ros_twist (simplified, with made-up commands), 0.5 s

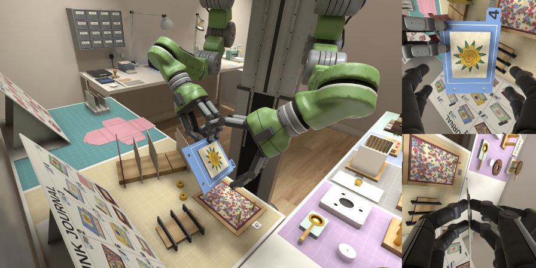R 476 42 229, 13 71 -69, -14 71 69, 0, tips 18 -7 146, 18 7 146, -18 7 146, -18 -6 146. L 537 114 241, 13 -71 -69, 14 70 -70, 121, tips 18 69 146, 18 -68 147, -18 -68 147, -18 68 147. Base. Camera 907 287 518, -73 -47 -49, -56 83 5

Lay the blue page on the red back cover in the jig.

right_twist: {linear: {x: -0.005, y: 0.000, z: 0.002}, angular: {x: 0.00, y: 0.00, z: 0.00}}
right_gripper: {position: 0.001}
right_thumb: {thumb_x: 0.000, thumb_y: 0.000, thumb_z: 0.000}
right_index: {index_x: 0.000, index_y: 0.000, index_z: 0.000}
right_middle: {middle_x: 0.000, middle_y: 0.000, middle_z: 0.000}
right_ring: {ring_x: 0.000, ring_y: 0.000, ring_z: 0.000}
left_twist: {linear: {x: -0.005, y: 0.000, z: 0.003}, angular: {x: 0.00, y: 0.00, z: 0.00}}
left_gripper: {position: 0.121}
left_thumb: {thumb_x: 0.000, thumb_y: 0.000, thumb_z: 0.000}
left_index: {index_x: 0.000, index_y: 0.000, index_z: 0.000}
left_middle: {middle_x: 0.000, middle_y: 0.000, middle_z: 0.000}
left_ring: {ring_x: 0.000, ring_y: 0.000, ring_z: 0.000}
cmd_vel: {linear: {x: 0.040, y: 0.018}, angular: {z: 0.130}}
